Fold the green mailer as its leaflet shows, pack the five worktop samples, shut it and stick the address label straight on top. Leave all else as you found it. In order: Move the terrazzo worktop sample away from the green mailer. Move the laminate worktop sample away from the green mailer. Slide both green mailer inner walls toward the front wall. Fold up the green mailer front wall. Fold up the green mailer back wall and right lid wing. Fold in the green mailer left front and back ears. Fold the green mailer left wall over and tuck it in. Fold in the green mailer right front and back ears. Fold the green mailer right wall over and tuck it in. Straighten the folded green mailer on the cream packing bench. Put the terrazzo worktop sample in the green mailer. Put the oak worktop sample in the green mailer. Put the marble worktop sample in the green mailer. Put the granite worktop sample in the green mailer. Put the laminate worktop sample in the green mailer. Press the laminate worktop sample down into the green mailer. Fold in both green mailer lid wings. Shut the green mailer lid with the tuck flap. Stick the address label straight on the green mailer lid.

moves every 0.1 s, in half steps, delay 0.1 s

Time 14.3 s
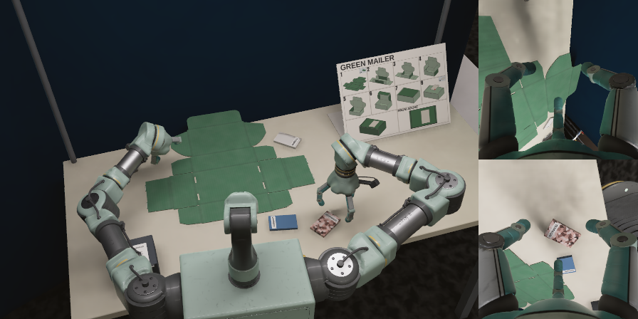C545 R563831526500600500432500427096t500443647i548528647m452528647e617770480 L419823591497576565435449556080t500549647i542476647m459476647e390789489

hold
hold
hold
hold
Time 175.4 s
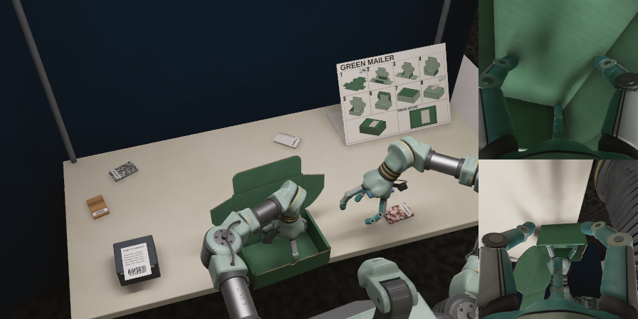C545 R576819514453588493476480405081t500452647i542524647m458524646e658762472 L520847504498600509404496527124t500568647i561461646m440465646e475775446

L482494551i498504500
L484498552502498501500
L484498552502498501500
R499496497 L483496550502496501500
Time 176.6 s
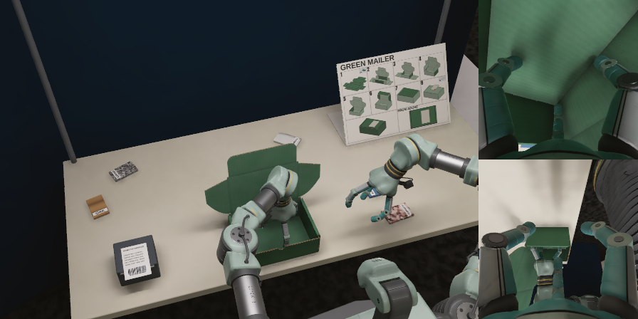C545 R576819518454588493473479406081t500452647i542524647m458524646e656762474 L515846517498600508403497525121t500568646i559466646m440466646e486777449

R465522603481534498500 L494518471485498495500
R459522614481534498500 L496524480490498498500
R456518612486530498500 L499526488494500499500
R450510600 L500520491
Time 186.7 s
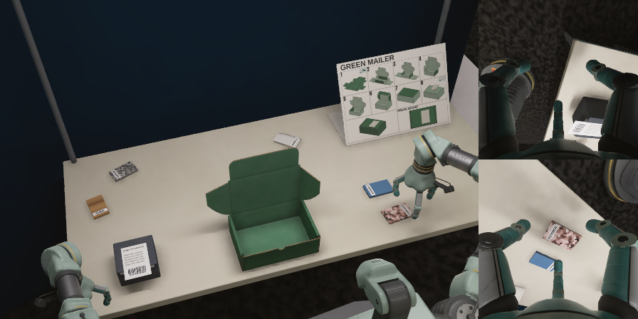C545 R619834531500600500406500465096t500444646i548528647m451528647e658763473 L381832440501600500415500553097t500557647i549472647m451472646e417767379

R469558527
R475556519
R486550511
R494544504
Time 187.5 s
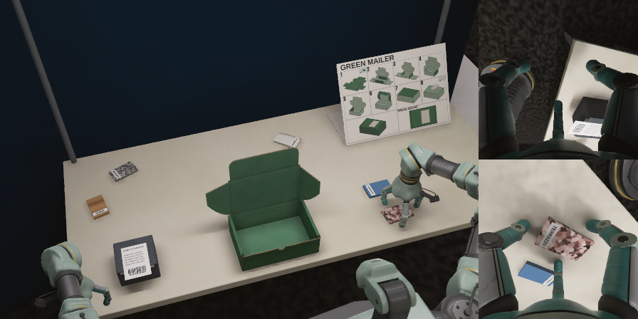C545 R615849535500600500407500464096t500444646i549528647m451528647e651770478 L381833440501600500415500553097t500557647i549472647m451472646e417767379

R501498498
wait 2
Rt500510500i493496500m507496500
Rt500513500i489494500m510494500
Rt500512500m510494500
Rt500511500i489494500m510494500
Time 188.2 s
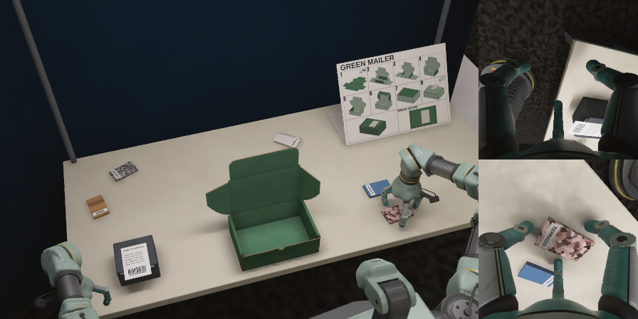C545 R614849535500600500407500464080t500454647i542524646m458524647e651770478 L381833440501600500415500553097t500557647i549472647m451472646e417767379

Rt500510500i490494500m510494500
Rt500502500i496498500m504498500
Rt500505499i493496499m507496499
Rt500507498i490494497m510494497
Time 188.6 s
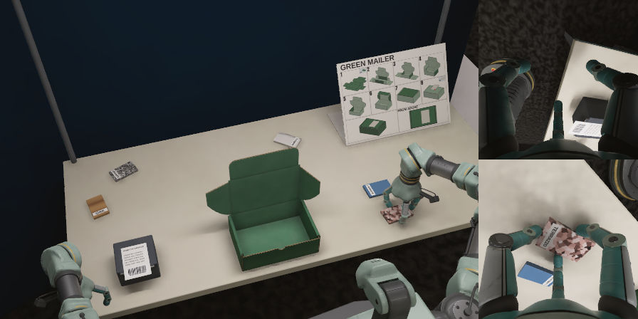C545 R614849535500600500407500464060t500463646i533519646m467519646e651770478 L381833440501600500415500553097t500557647i549472647m451472646e417767379

hold
Rt500509498i488493497m512494497
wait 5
R501486498
R501472498
R501450498
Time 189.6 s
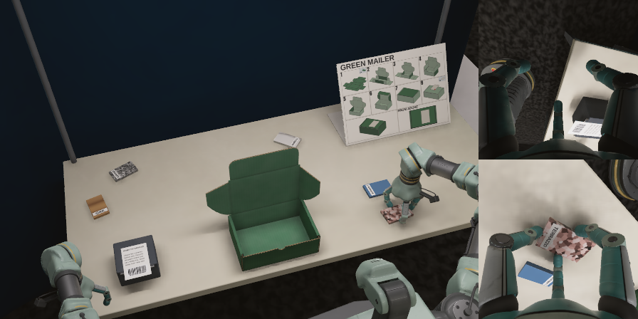C545 R614848535500600500407500464059t500464646i533518646m467519646e652770477 L381833440501600500415500553097t500557647i549472647m451472646e417767379

R499432497i488495497 L502498496
R495406496
R489386495e489442495
R477366492e480430495
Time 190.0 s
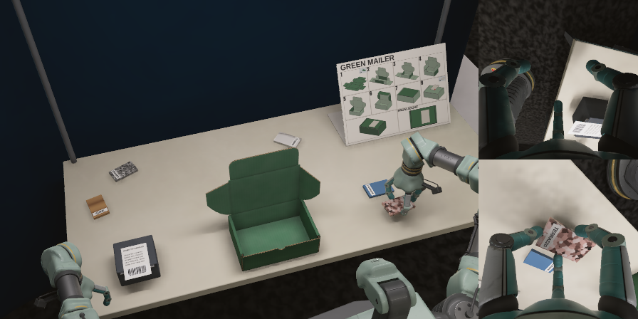C545 R613831535500600501407500464059t500464646i533519646m467519646e652763476 L381833440501600500415500553097t500557647i549472647m451472646e417768379

R466358484e474424494
R452362466500502500500e476426491
R439376442
R428406415500504500500
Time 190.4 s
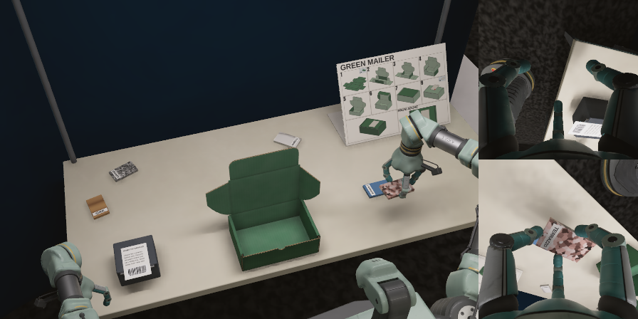C545 R606811530500600501406500465058t500464646i533519646m467519646e650750474 L381833440501600500415500553097t500557647i549472647m451472646e417767379

R420436393
R415466380
R413484375497502501500i487496497m513495497
R406494376497504501500
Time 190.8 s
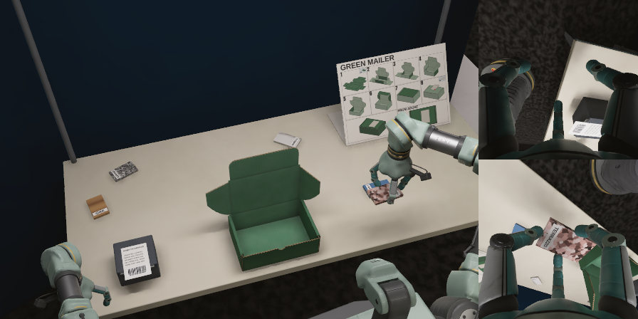C545 R592803512501600501406501466058t500465646i533519646m467519646e650745471 L381833440501600500415500553097t500557647i549472647m451472646e417767379

R397498387
R380500412497504501500e421484531
R366500443499504502500e392480537
R356500482499504502500
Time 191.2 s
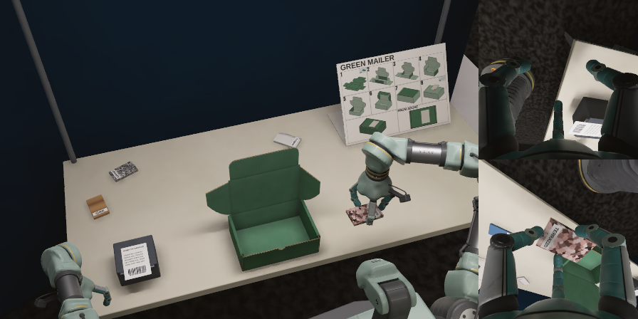C545 R572803496501600501405501469058t500465646i533519646m467519646e639742475 L381833440501600500415500553097t500557647i549472647m451472646e417768379

R352500514499504502500
R353498539
R358498552499502502500
R360502558501502503500
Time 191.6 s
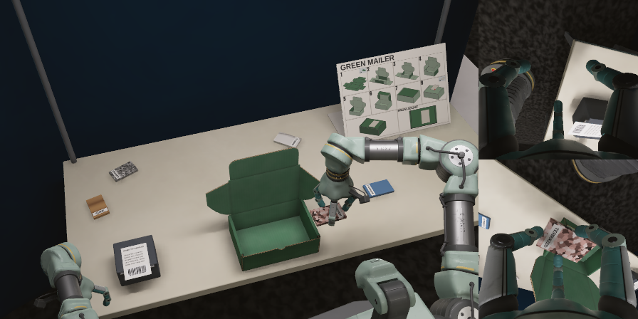C545 R546803501501600500404501471058t500465646i533519646m467519646e614740481 L380833440501600500416500553097t500557647i549472647m451472646e417768379

R361510556501502503500
R371526547502502501500
R385540536502502501500
R415552520
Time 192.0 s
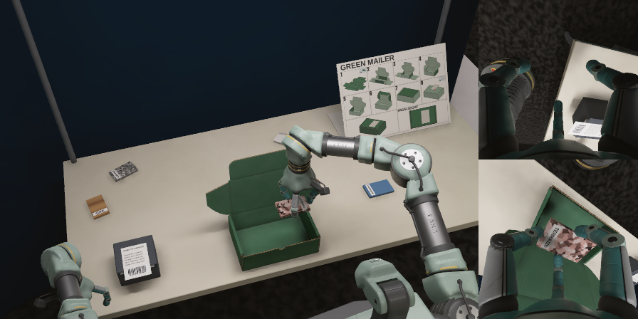C545 R523807509501600500404501472058t500465646i533519646m467519646e588745481 L380833440501600500416500553097t500557647i549472647m451472646e417767379

R446560507
R467578500501502503500m514496496
R476598495
R483616494
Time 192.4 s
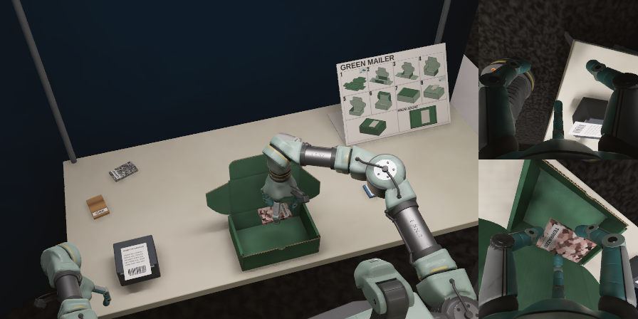C545 R514820510500600500404500473058t500465646i533519646m467519646e579755482 L380833440501600500416500553097t500557647i549472647m451472646e417767379

R491622496502500501500t500506499i487496497m513496497
R499616497
R502604496
R504582497
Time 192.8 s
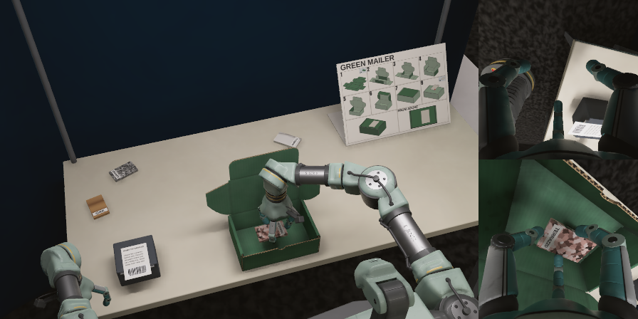C545 R513841510500600500404501473058t500466646i533520646m467520646e577767484 L380833440501600500415500553097t500557647i549472647m451472646e417767379

R503558499
R503532499
hold
hold
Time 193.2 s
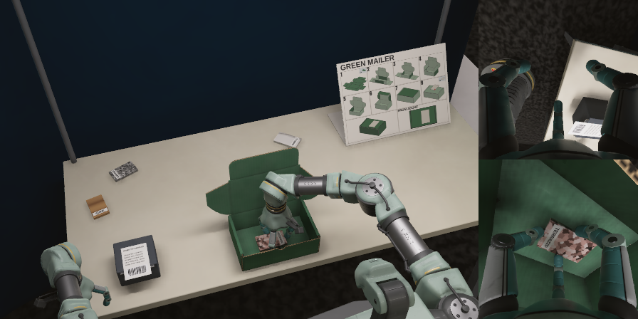C545 R513849510500600500404500473058t500466646i533519646m467520646e577772484 L380833440501600500415500553097t500557647i549472647m451472646e417767379

hold
hold
Rt500504499i490497498m510497498 L505496494
Rt500501500i497499500m503499500 L505496489
R504498497t500499500i501500500m499500500 L505496489
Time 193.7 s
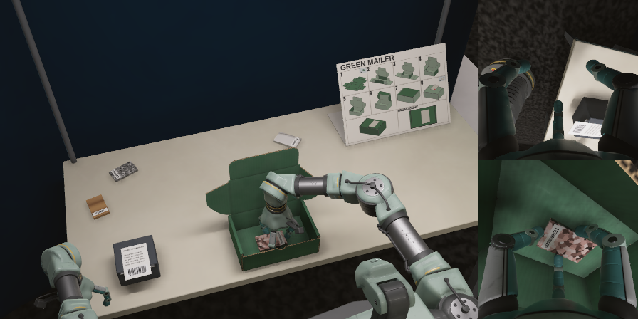C545 R513849510500600500404500473058t500465646i533520646m467520646e577773484 L381833439501600500416500554097t500557647i549472647m451472646e417767378

Rt500498500i502501500m498501500
R503492499t500497500i503502500m497502500
R503484499t500496500i504503500m497503500
R503458499t500486500i511506500m490506500
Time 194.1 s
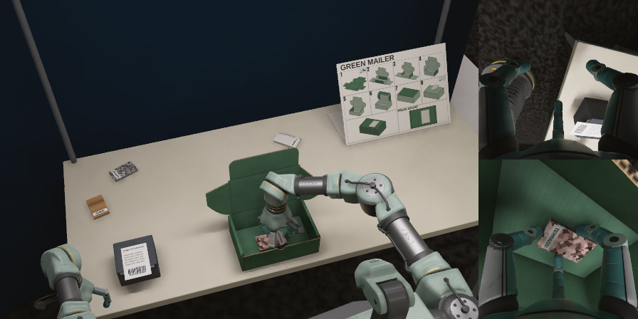C545 R513847510500600500404500473067t500461646i537522646m463522646e577772484 L381833439501600500415500553097t500557647i549472647m451472646e417767377

R504428497t500482500i514508500m486508500
R504396497i510506500m489506500
R507378494500498500500t500492500m494503500
R528382487500484500500t500497500i502501500
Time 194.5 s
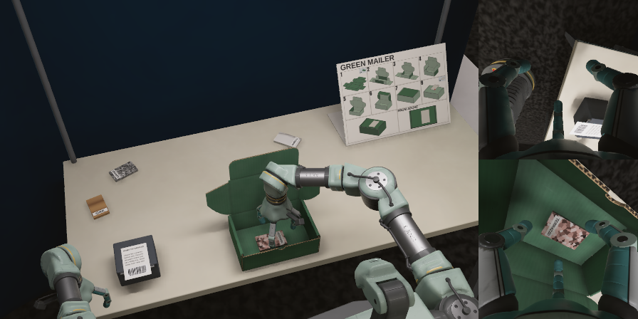C545 R513833510500600501404500473095t500445647i548528646m452528647e578763483 L381833439501600500415500553097t500557647i549472647m451472646e417767377

R556398476500466500500
R584430462498446499500
R604458454498432499500
R614478450498426499500
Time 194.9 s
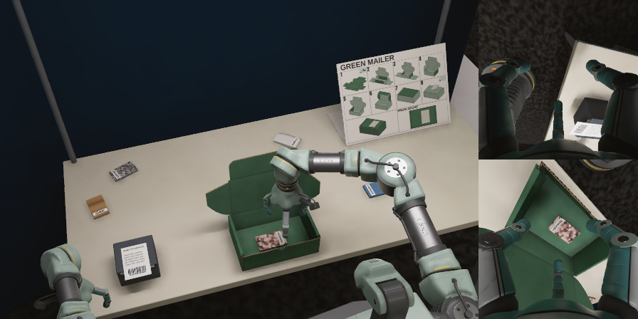C545 R524820505500600501414500448096t500444647i549528646m451528647e592751484 L381833439501600500415500553097t500557647i549472647m451472646e417767377

R617484449500424500500
R617486449500424500500
R617486449498422499500
R619486450499422497500
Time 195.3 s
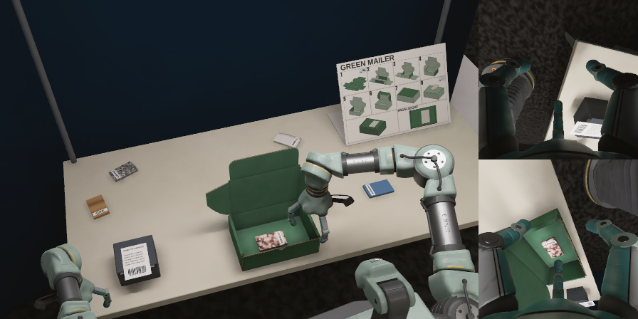C545 R544817496499600501446501416096t500444647i549528646m451528647e614747484 L381833439501600500415500553097t500557647i549472647m451472646e417767378

R619486450499422497500
R617486449499424497500
R617486449498424499500
R617486449498424499500
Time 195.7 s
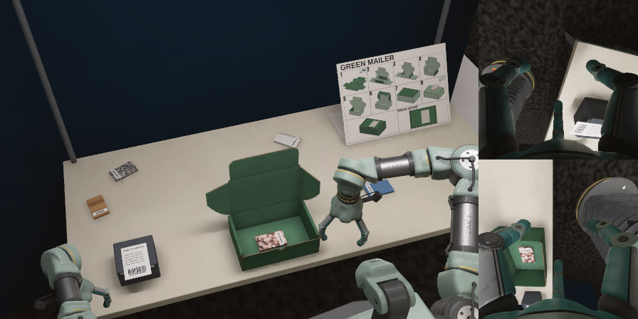C545 R566815487500600501495501400096t500444647i549528646m451528647e633745479 L381833439501600500415500553097t500557647i549472647m451472646e417767378

R614486452498426499500
R600488457500434500500
R579490464500446500500
R551494477501466498500e541498475
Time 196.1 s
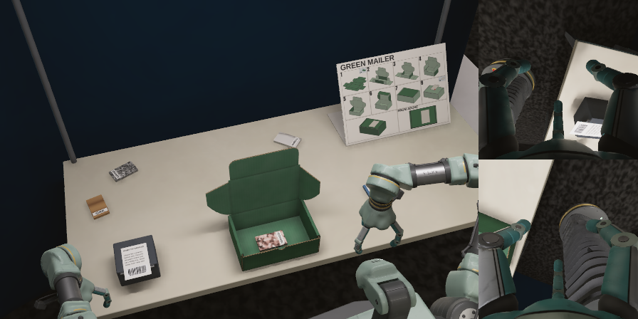C545 R581813480499600501529501404096t500444647i549528646m451528647e651746471 L381833439501600500415500553097t500557647i549472647m451472646e417767378

R525496490499484497500
hold
hold
R501498498
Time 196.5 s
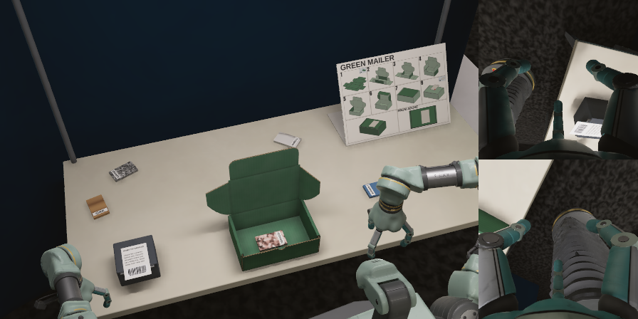C545 R584813479500600500536500407096t500444647i549528646m451528647e654745469 L381833439501600500415500553097t500557647i549472647m451472646e417767378

hold
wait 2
R503498499 L504494497
hold
R504498500
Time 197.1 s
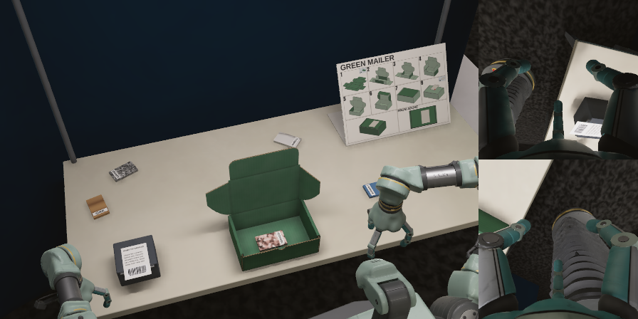C545 R584813479500600500536500407096t500444647i549528646m451528647e653745469 L381833439501600500415500553097t500557647i549472647m451472646e417767378

hold
hold
hold
hold
B503505496
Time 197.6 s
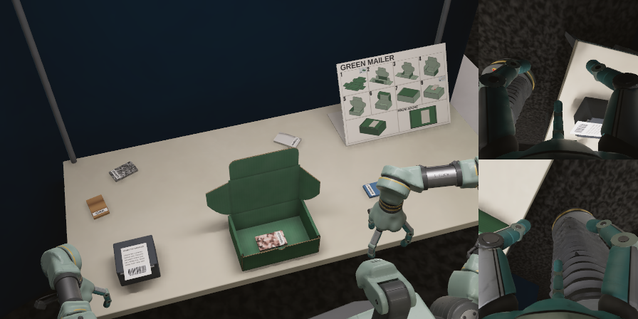C545 R585813479500600500536500407096t500444647i549528646m451528647e654745469 L381832439501600500415500553097t500557647i549472647m451472646e417767377

B507513488
B512522479
B517531471
B522540464
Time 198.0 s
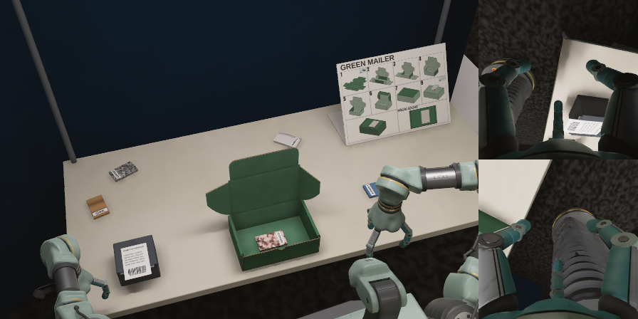C545 R582813479500600500531500405096t500444647i549528646m451528647e649745465 L376832450500600500419500558097t500557647i549472647m451472646e408767387

B526546457
B530551452
B533555448
B534558446
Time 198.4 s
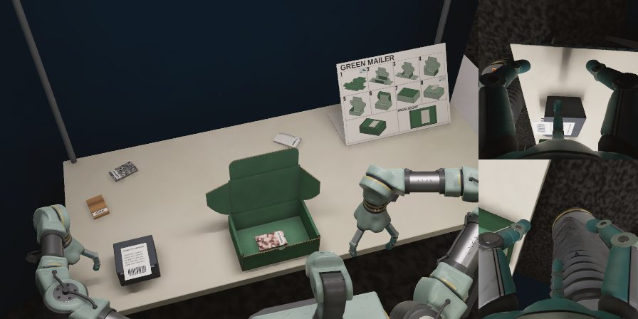C545 R572813480500600500517500401096t500444647i549528646m451528647e638745457 L364832479501600500427500569097t500557647i549472647m451472646e387767413

B534559445
B534558445
B534556446
B532553450
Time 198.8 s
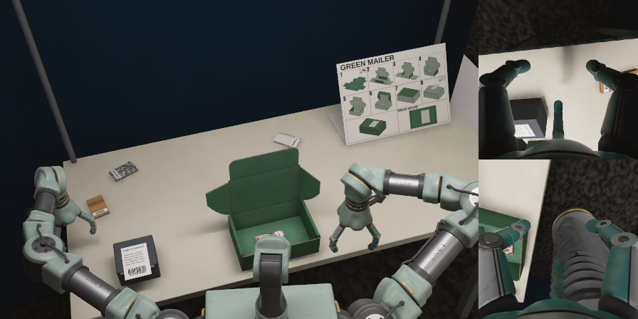C545 R561813482501600500501500400096t500444647i549528646m451528647e623745448 L356833515501600500440500580097t500557647i549472647m451472646e369767446

B528549454
B524543460
B520536467
B515527475
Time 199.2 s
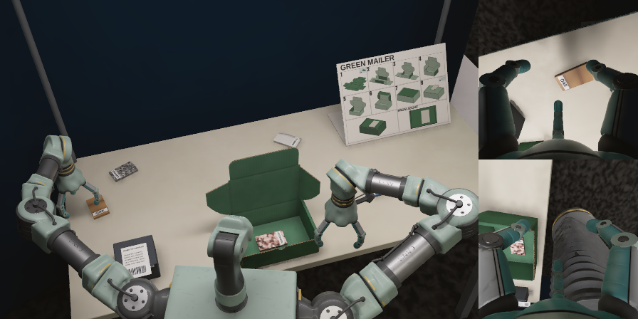C545 R553813485501600500489500401096t500444647i549528646m451528647e611745444 L354833543501600500450501586097t500557647i549472647m451472646e358767472

B510518483
B505509491
hold
hold
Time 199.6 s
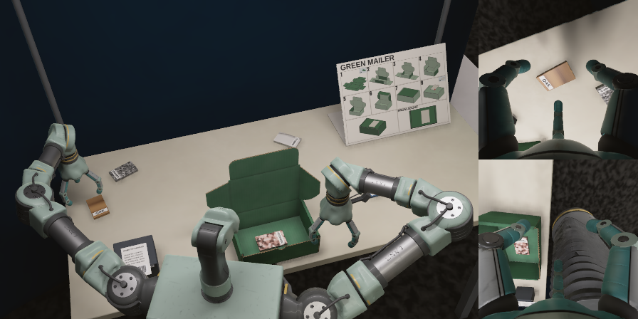C545 R552813486500600500485500401096t500444647i549528646m451528647e608746442 L355832550501600500453500588097t500557647i549472647m451472646e356767480

hold
hold
hold
hold
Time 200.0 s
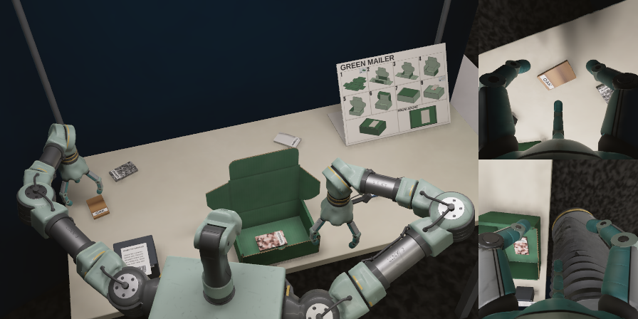C545 R552813486501600500485500401096t500444647i549528646m451528647e607745443 L355833550501600500453500588097t500557647i549472647m451472646e356767480

hold
hold
L520520500
L535546506
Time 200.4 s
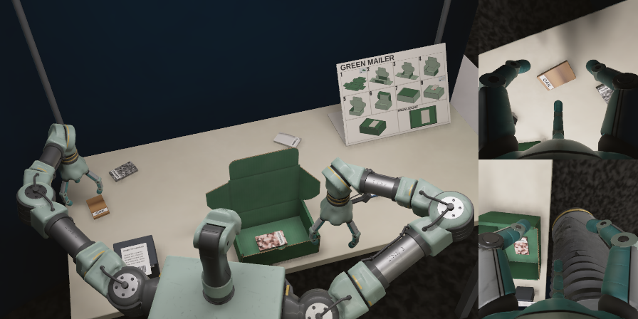C545 R552813485501600500485500401096t500444647i549528646m451528647e607745443 L356834551501600500453500588097t500557647i549472647m451472646e356768480

L543566507499502502500
L534568507
L523562502
L512552499502500501500
